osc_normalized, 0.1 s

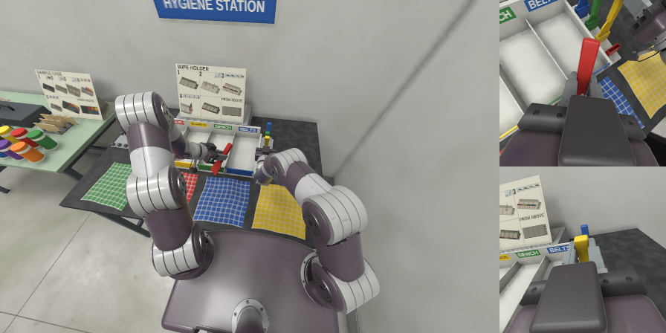R 618 20 190, 100 2 0, 2 -100 0, 23. L 502 224 173, 52 -49 -70, -68 -73 1, 23. Base. Camera 15 13 805, 57 9 -82, 16 -99 0

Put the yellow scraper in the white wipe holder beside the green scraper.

[0.002, 0.000, -0.014, 0.000, 0.000, 0.000, 0.70, 0.000, 0.000, 0.000, 0.000, 0.000, 0.000, 0.72, 0.000, 0.000, 0.000]
